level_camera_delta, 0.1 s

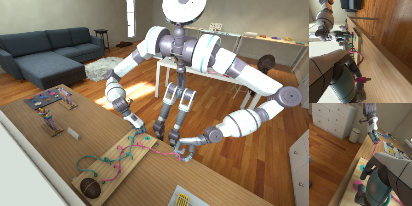R -74 774 707, 6 100 8, 82 0 -58, 5, tips 24 40 132, 27 77 135, 9 54 84. L 186 756 485, -46 57 -68, 83 1 -56, 3, tips 24 -39 134, 27 -71 136, 9 -55 82. Base. Camera 813, 3 59 81, 100 -5 0

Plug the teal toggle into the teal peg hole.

R494500490514500490509t500494501i500505500m500501508 L500500500500500500497t501496498i501505498m500500500
